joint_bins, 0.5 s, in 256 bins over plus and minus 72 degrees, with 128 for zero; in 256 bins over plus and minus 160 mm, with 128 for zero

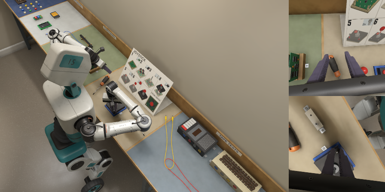R joints 88 24 -79 126 -86 99 -130, 297 -54 48, 0 0 -100, -79 61 0, 14. L joints 127 65 -105 138 -92 82 84, 405 232 132, 47 -1 -88, 16 -98 10, 50. Torso joints 287. Base. Camera -99 -915 1483, 36 48 -80, 83 -55 5

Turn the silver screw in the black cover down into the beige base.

128 128 129 128 128 128 119 0 128 128 128 128 128 128 128 99 128 128 128 128
